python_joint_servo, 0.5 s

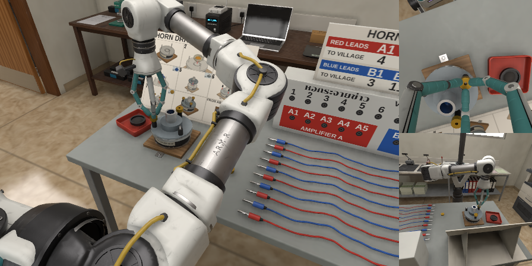R joints 121 18 -84 78 -78 103 -153, 601 25 934, 0 0 -100, 82 57 0, 13, tips 0 -13 199, 11 7 200, -11 7 200. Torso joints 152. Base. Camera 0 -333 1385, 75 25 -61, 32 -95 0
arm.servo_j([2.120, 0.322, -1.462, 1.365, -1.364, 1.804, -2.673])
arm.gripper.move(0.013)
arm.move_thumb(0.000, -0.013, 0.199)
arm.move_index(0.011, 0.007, 0.200)
arm.move_middle(-0.011, 0.007, 0.200)
torso.move(0.152)
base.move(0.000, 0.000, 0.000)

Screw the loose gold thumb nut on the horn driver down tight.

arm.servo_j([2.130, 0.323, -1.499, 1.367, -1.346, 1.780, -2.280])
arm.move_middle(-0.012, 0.006, 0.200)
